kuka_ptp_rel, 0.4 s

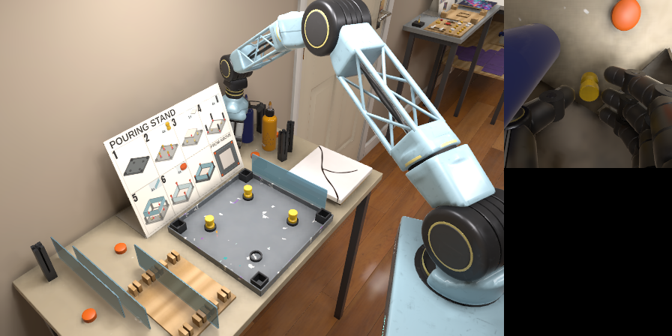R joints 41 58 7 69 -3 49 -142, 755 -510 52, 10 1 -99, -27 96 -2, 33, tips 0 -29 176, 30 28 178, 0 27 178, -30 27 178. Torso joints 550. Base. Camera 251 622 897, 27 -73 -62, -94 -35 0

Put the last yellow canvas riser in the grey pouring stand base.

PTP_REL {A1 -0.57, A2 0.29, A3 -0.61, A4 -0.04, A5 -0.70, A6 0.02, A7 0.49}
GRIP(33.3)
